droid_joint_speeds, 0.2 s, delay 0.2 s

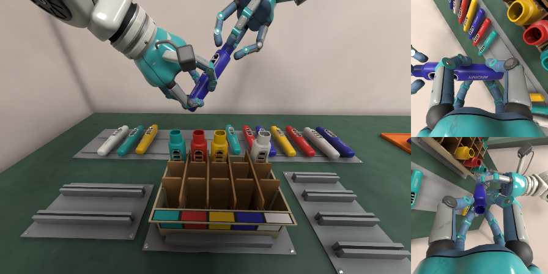R joints 90 31 -76 50 138 -90 -46, 513 -47 283, -43 56 -71, 25 83 50, 30, tips 0 -22 123, 23 0 123, 0 21 123, -21 0 123. L joints 96 47 -100 118 -140 35 -63, 465 15 206, 45 -57 -69, -86 -6 -51, 36, tips 0 24 122, 27 0 122, 0 -25 122, -24 0 122. Torso joints 441. Base. Head 0 34. Camera 166 0 298, 83 0 -56, 0 -100 0

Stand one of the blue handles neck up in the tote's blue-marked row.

[-0.01, 0.01, 0.00, 0.03, 0.00, 0.02, 0.01, 0.87, 0.000, 0.013, 0.000, -0.016, 0.000, 0.000, 0.000, -0.020, 0.001, 0.014, 0.000, 0.000, 0.00, 0.00, 0.00, 0.00, 0.00, 0.00, 0.00, 0.84, 0.000, 0.000, 0.000, 0.000, 0.000, 0.000, 0.000, 0.000, 0.000, 0.000, 0.000, 0.000, 0.000, 0.000, 0.000, 0.00, 0.00, 0.00]
